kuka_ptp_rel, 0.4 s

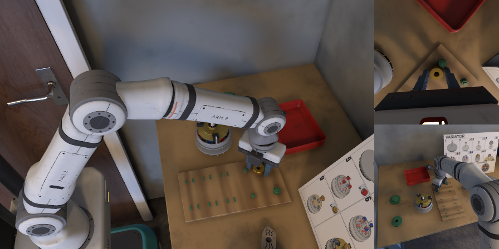R joints -3 31 89 0 59 -45, 638 33 23, 0 0 -100, 74 -67 0, 40. Torso joints 330. Camera 435 -421 829, 3 63 -78, 98 -16 -9

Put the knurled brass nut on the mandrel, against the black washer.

GRIP(0.5)
